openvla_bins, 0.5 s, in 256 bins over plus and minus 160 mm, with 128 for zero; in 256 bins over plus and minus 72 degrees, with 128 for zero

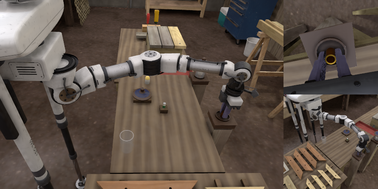R 378 85 907, -5 78 63, 3 63 -78, 20. Base. Camera 720, 5 -78 -63

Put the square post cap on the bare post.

128 148 142 128 128 128 0 128 128 128
